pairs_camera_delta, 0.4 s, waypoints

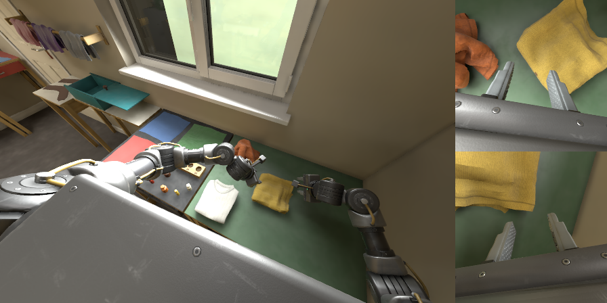R 346 161 723, -1 10 99, 2 -99 10, 50. L 143 123 744, 48 29 83, 29 84 -46, 51. Base. Head 22 53. Camera 786, 0 -60 -80

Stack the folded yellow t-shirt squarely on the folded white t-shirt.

R: position x=-31 y=-29 z=+25 rotation rx=-5.2 ry=-4.8 rz=-26.1 | L: position x=-14 y=+32 z=-7 rotation rx=-4.0 ry=-8.4 rz=-14.8 | base forward=+0 left=+0 turn_left=+0.0 | head pan=-0.1 tilt=+0.0
